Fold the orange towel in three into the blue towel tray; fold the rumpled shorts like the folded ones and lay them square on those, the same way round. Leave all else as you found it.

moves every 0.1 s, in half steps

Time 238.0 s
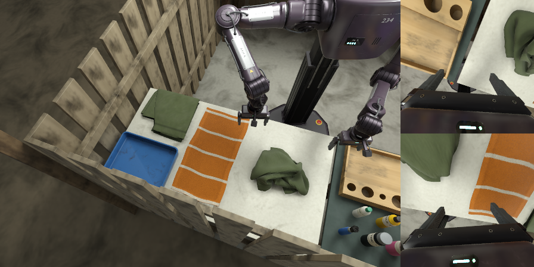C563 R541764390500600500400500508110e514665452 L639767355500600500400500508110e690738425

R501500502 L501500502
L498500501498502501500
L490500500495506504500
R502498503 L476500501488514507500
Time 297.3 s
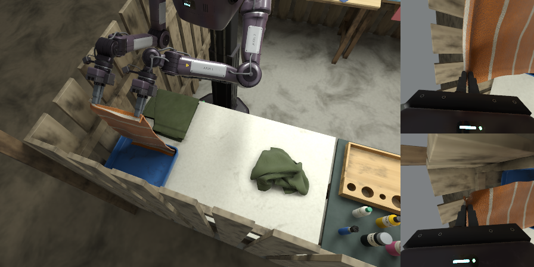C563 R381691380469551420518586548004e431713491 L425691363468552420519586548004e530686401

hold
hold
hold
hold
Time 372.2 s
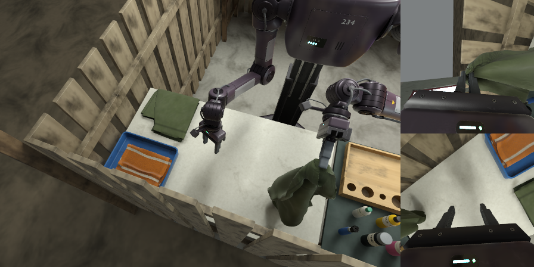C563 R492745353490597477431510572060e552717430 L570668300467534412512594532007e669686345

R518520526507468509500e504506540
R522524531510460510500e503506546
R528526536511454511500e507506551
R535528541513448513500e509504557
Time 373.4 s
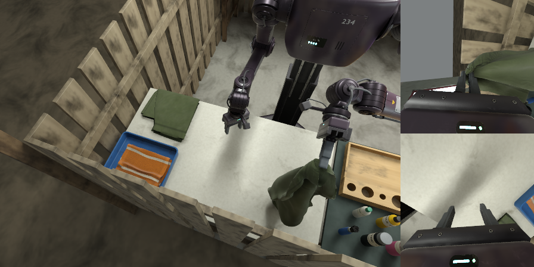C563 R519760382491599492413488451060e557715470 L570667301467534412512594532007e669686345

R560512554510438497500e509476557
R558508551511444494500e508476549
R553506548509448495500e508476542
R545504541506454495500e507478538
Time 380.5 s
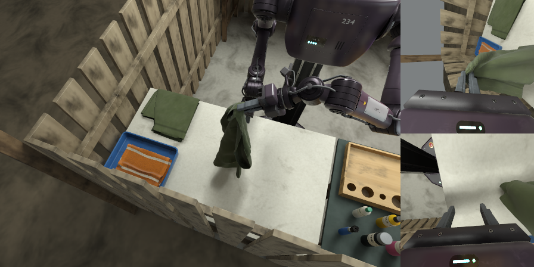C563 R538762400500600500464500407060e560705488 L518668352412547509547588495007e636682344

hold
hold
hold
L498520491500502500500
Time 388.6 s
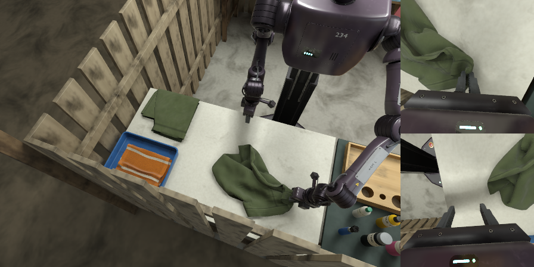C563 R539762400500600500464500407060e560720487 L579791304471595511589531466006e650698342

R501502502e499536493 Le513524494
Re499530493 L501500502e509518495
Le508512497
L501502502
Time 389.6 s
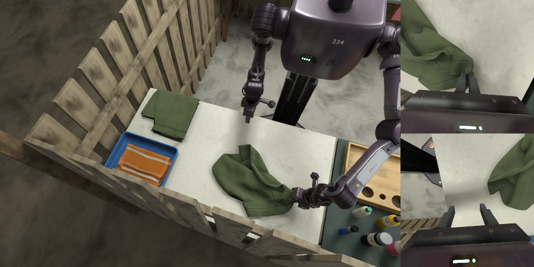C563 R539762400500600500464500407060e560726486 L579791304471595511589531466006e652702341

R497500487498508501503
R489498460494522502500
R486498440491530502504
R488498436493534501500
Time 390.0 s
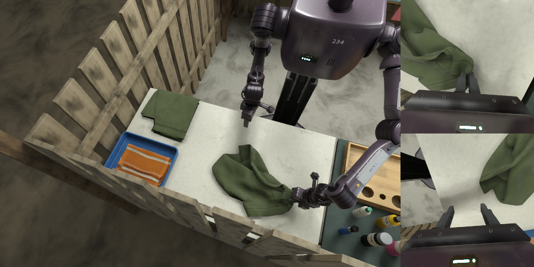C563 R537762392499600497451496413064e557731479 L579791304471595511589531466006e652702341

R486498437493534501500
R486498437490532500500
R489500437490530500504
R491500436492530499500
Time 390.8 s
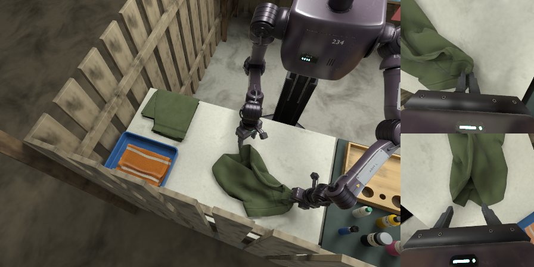C563 R532761365496599486419489443068e548738456 L579791304471595511589531466006e653702341

R500500497e531502488
Re534500491
R500500500499500498503e530498489
R497500477496508498500e510502474
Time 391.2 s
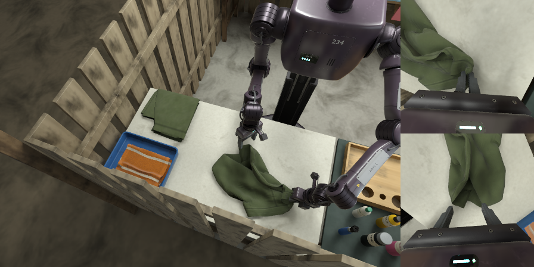C563 R532761364496599485418489445068e555738454 L579791304471595511589531466006e653702341

R494500451493518498500
R493502437492522496500
R493500437492522496500
R495500438492522496500
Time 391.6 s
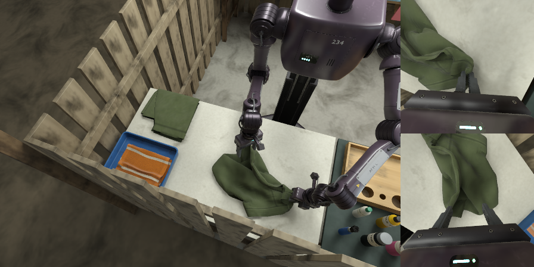C563 R530761351496598481410488458071e552739444 L579791304471595511589531466006e653703341

R495504438491522495500
R496508437491520495500
R498510436491518495500
R499514437491518495500
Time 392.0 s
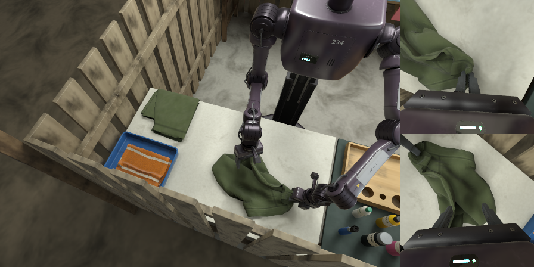C563 R529763337497597475404490473071e549738434 L579791304471595511589531466006e653703341

R500518436491518495500
R500522436492516496500
R500524436493514495500
R502526438492514493500
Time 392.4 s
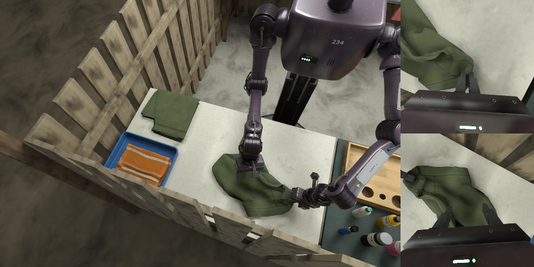C563 R529768322497596471401493486071e547736425 L579791304471595511589531466006e653703341

R503528436492514493500
R506530437492514493500
R506530437492512493500
R506532437492510493500
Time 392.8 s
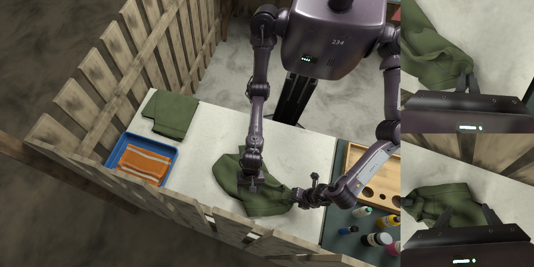C563 R530774307499594466400498497071e548732415 L579791304471595511589531466006e653703341

R506532439493510495500
R503520462495506497500
R501506489
hold
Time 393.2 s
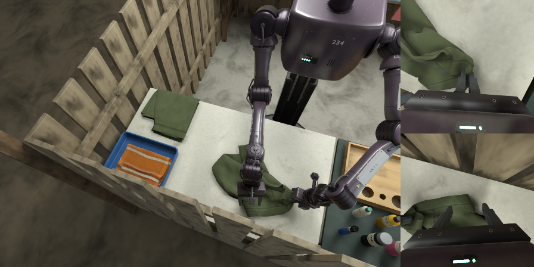C563 R531779298500593463400500502071e549729408 L579791304471595512589531466006e653703341

hold
hold
hold
R502512493503492500492
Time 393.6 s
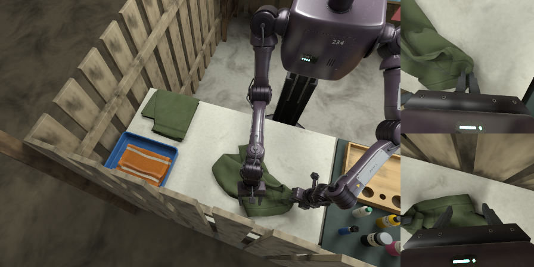C563 R531779299500593463400500501071e549729408 L579791304471595512589531466006e653703341

R506526488504486502487
R506530485506484501500
R503530488504484499483
R504526489503486500500
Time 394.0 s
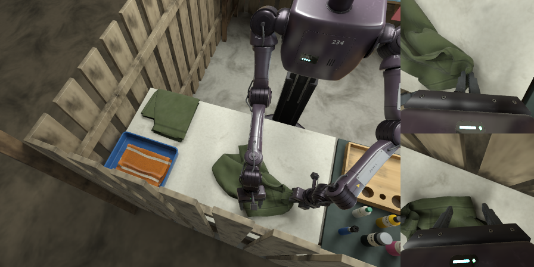C563 R532785295504594466401500490063e547725402 L579791304471595511589531466006e653703341

R504526492504488502490
R501526494503492500500
R500524497503494500500
R501524502503496500500
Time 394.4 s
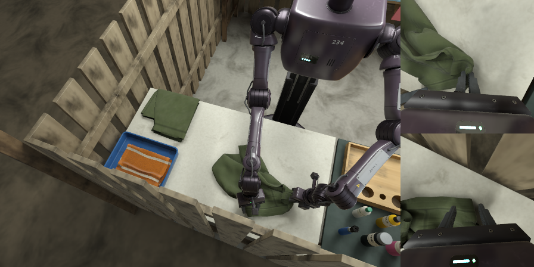C563 R532791293505595469401500483053e545722398 L579791304471595511589531466006e653703341

R500522503503498500500
R500522503503498500500
R501520502
R500520503501498502500
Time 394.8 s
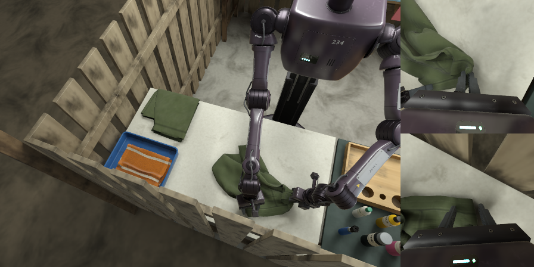C563 R532796293506596471402500481053e544719395 L579791304471595511589531466006e653703341

R500518503
R501518504503500500500
R501516502
R501510502
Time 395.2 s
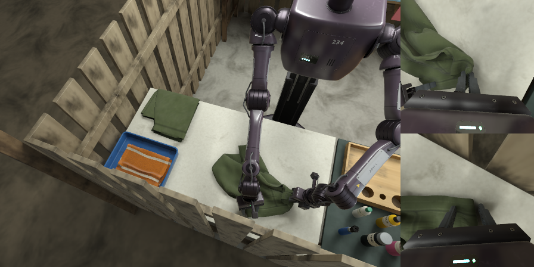C563 R532800293505596473402500481053e543716392 L579791304471595511589531466006e653703341

hold
hold
hold
R500502503500500500492
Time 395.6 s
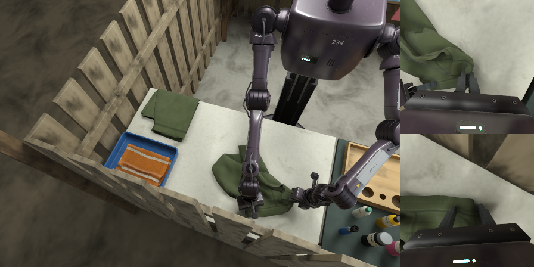C563 R532801293505596473402500481053e543716392 L579791304471595511589531466006e653703341

R501504502500500500484
hold
hold
hold
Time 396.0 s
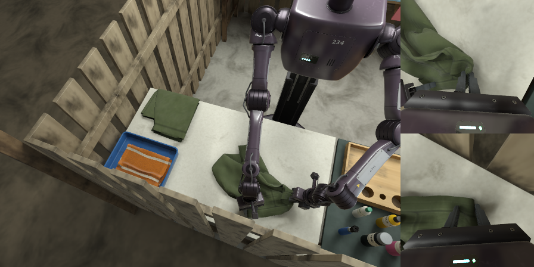C563 R533801293506596473402500481037e543716392 L579791304471595511589531466006e653703341

R498502504500500500491
hold
hold
hold
R498502504500500503492
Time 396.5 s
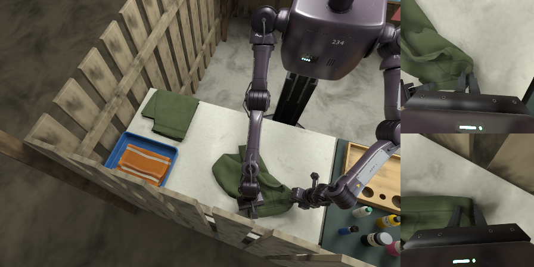C563 R532801293506596473402501481028e543716392 L579791304471595511589531466006e653703341

hold
R500500503500500500500
R501500504
hold
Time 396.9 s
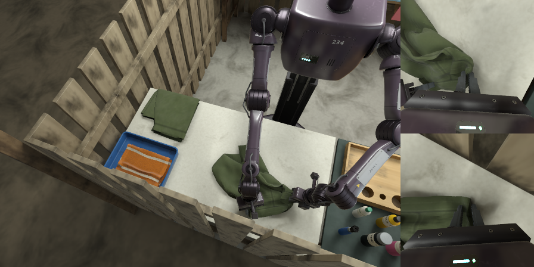C563 R532801293506596473402500481020e543716392 L579791304471595511589531466006e653703341

hold
hold
R500500503500500500490
R500500503500500500490
R500500503500500500490
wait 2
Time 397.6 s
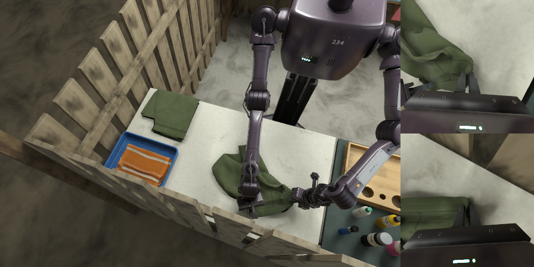C563 R532801293506596473402501480011e543716392 L579791304471595511589531466006e653703341

hold
R500500503498500501495
R500500503498500501495
R500500503500500500495
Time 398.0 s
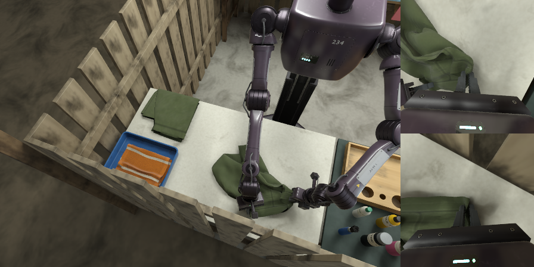C563 R532801293506596473402500480006e543716392 L579791304471595511589531466007e653703341

hold
hold
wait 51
L501498502499500498510
L501498502500500500525
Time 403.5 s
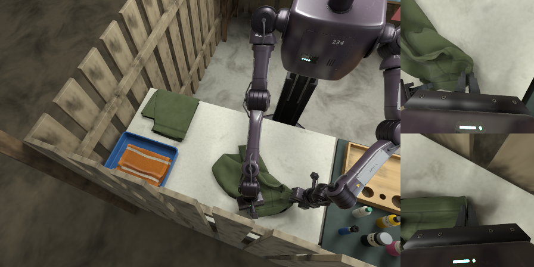C563 R532801293506596473402501480005e543716392 L579791304471595511589531466007e653703341

L504496502500500500500
L506494501499500498538
L506492501
L503492500500500500540
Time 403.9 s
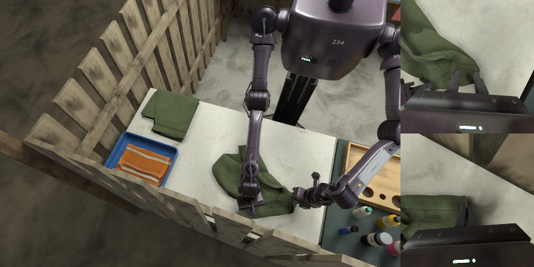C563 R532801293506596473402500480004e543716392 L580790304471595511589531465038e654702341

L503488500501498502500
R500500503 L503484500502496503524
R500490503497500500500 L506478501505494506500
R499478506493500501500 L508474504506490508511
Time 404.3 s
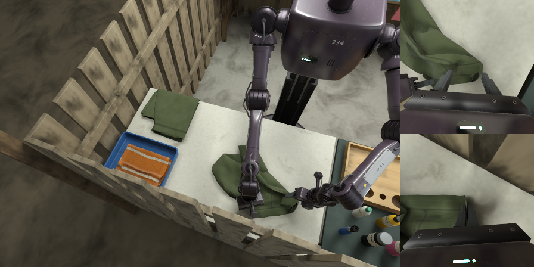C563 R532800293506596472402500481004e543717393 L581786303468594512589535470076e657702341

R498470507492500499500 L509468505509486511500
R499470508490500497500 L509466505511486511509
R498468507490500497500 L510464503511484511500
R496468508492500499500 L508464504513484513507
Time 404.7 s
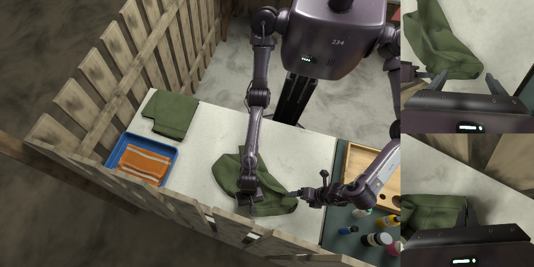C563 R531793295507593465402500481004e545724400 L583778304458590516588544484096e664702342

R496466508492500499500 L508464504516484513500
R497466510489500499500 L508466504516482513504
R497466510488500497500 L509470505516482510500
R497464510490500497500 L508474507515484509500
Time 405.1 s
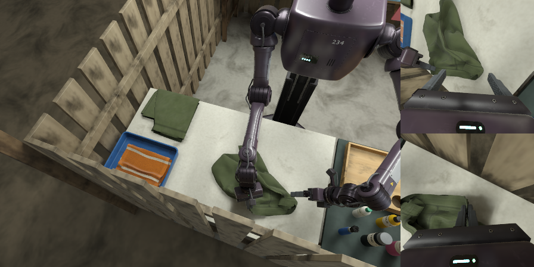C563 R531785297508590458402500481004e548728407 L585771304448583520585553501101e670702343

R496460508490500497500 L505476503515486509500e519488498
R496464511489500499500e506510521 L505482503513486507500e519484495
R496478508492500499500e492508516 L504488502508492504500e510490497
Re481502505
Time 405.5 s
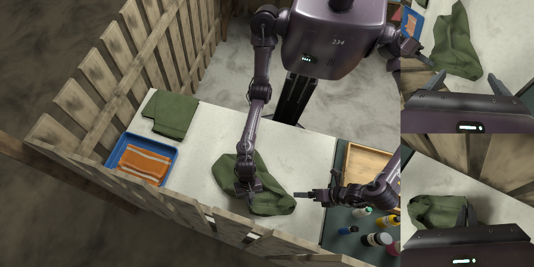C563 R530779298509587452402500481004e549730411 L586768305443579522582556512101e674700343

R497496502499500498500 L500500503501498502503
R496482508494500499500e495504509 L501494504505492503500
R497466512490500497500e506510518 L505486503512488506500
R495456517488500497500e515510519 L507480505516484508500
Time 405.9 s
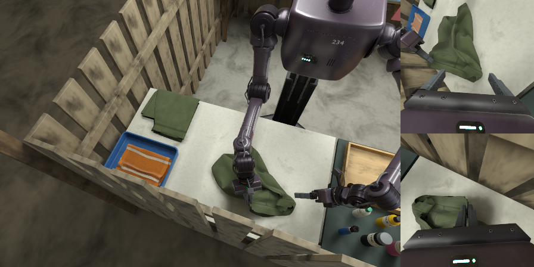C563 R529774299510585448402500481004e548732414 L586766305439576523579557521104e676701344

R494454515485500497500e514508517 L507482505516482508500
R492456516485500497500e506506518 L507482505516482508500e518498506
R492454516488500497500e504506515 L504482505518482506503e521492504
R492452516488500497500e501506512 L505482506517482505500
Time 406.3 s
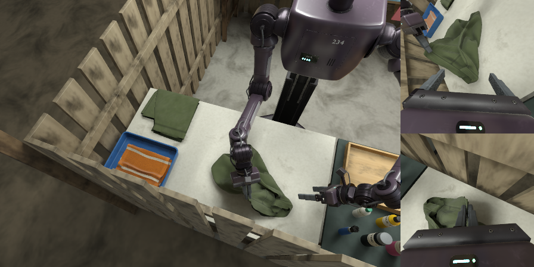C563 R528764303512579439402500481004e550733418 L588762305432570523572557539107e680701346

R492452516485500497500e503504510 L507482505518482506500
R494452515485498497500e511502507 L507484505518482506500
R494452515488500497500e510500503 L505484506518482506500
R496452514488500497500e504500502 L505484506519480508500
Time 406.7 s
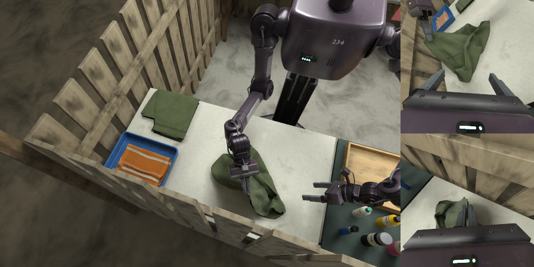C563 R526753306513572431402500481004e552734420 L589758306426563522563554557107e684702348

R496452514488500497500e497502502 L505486503521480507500
R496452514488500497500e493502501 L504486505521480507500
R494452512488500497500e492500499 L505486506521480507500
R496450511488500497500e498496494 L506488508521478507500
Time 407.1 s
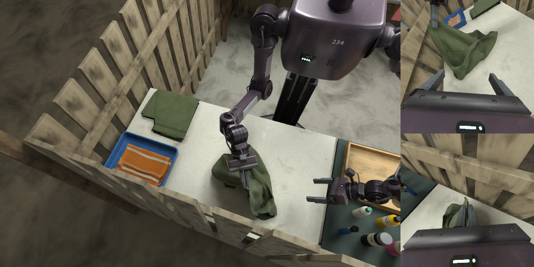C563 R525743308514564425402500481004e551735421 L590755307419556520550546574107e689705353

R499452508489498499500e495496491 L505486506521478507500
R499452508490498497500e496496488 L505488506522480505500
R498452507490500497500e490496490 L504490505523480507500
R499452506490500497500e482498494 L502490506523480507500
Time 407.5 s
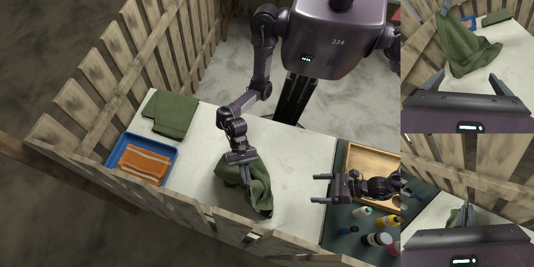C563 R525732309516558420402500481004e550734419 L591753308414549515535534588107e692707358

R498452507492500499500e483498491 L505492506523478507503
R498454507492500499500e480496490 L503492508522478508500
R499452508490498497500e471496495 L503494508525480509500
R499452508490498497500e463496498 L502494506525480509500
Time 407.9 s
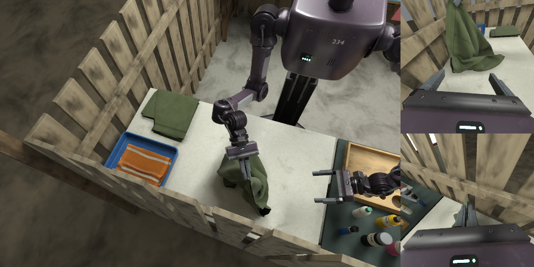C563 R525721310517553417402500480004e545733418 L592751309409541509518518597107e696710364

R498452507492500499500e459496499 L502494506525478509500
R499452506492500499500e457496501 L503496508525478509500
R499450506490498497500e456492499 L503496508523482510500
R499452508490498497500e454490500 L502498506515488506500
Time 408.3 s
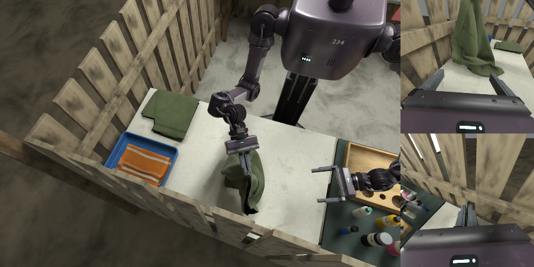C563 R525711311518547414402500480004e536732418 L593750310406534502503501600110e698714370

R498452507492498499500e453490502
R499452506493498498500e453486499
R499452506493498498500e454484500
R499450506492498499500e453484502
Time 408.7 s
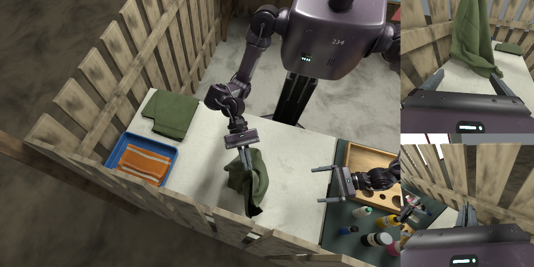C563 R524701312519542411402500479004e526729418 L593750310406534502502500600110e698714371

R499450506492498499500e453482502
R499450506493498498500e453480502
R499450506493498498500e454476500
R499450506493498498500e454476500
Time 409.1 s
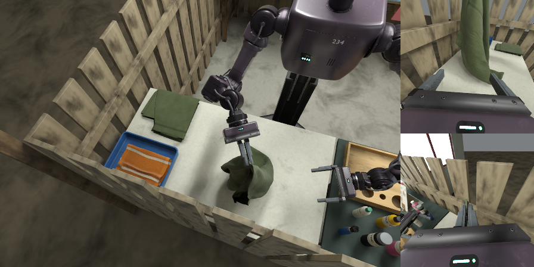C563 R524690313521537410403500477004e515724418 L593750310406534502502500600110e698714371

R501450504493498498500e454472500
R501450504493498498500e454470500
R501448504493498498500e456468499
R500450503494498499500e458464498
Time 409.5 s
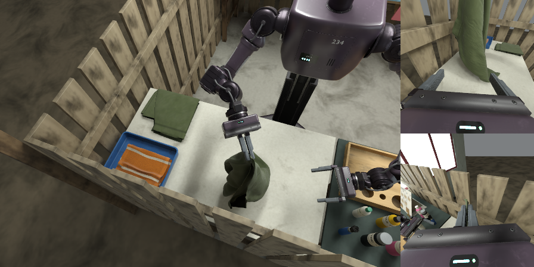C563 R524679313523533408403500476004e505718418 L592750310406534502502500600110e698715371

R500454503494498499500e463466498
R500470503e477480500
hold
hold
